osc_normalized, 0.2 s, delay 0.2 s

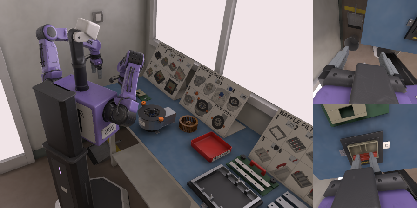R 453 57 43, 0 0 -100, -40 -92 0, 27. L 462 312 123, 0 0 -100, -39 -92 0, 94. Base. Camera -724 -915 983, 71 44 -55, 54 -84 4

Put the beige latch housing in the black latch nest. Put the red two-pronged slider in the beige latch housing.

[0.001, 0.001, 0.013, 0.000, 0.000, 0.000, 0.64, 0.000, 0.000, 0.000, 0.000, 0.000, 0.000, -0.99, 0.000, 0.000, 0.000]
